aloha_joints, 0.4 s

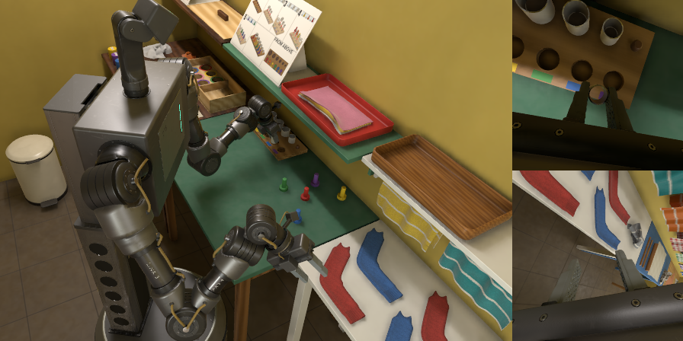R joints 24 17 -21 131 14 -108 -74, 549 -251 270, 69 -6 -72, 72 -6 69, 50. L joints 8 2 50 112 -8 -95 -3, 393 575 74, 32 28 -91, 65 -76 0, 24. Torso joints 765. Base. Camera 435 -893 1155, -6 75 -66, 99 12 5
[0.145, 0.039, 0.880, 1.956, -0.140, -1.651, -0.048, 0.22, 0.411, 0.296, -0.367, 2.287, 0.244, -1.884, -1.291, 0.46, 0.765, 0.000, 0.000, 0.000]

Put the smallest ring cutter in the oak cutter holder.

[0.207, 0.149, 0.704, 1.789, -0.127, -1.610, 0.084, 0.19, 0.411, 0.296, -0.367, 2.287, 0.244, -1.884, -1.292, 0.46, 0.765, 0.000, 0.000, 0.000]
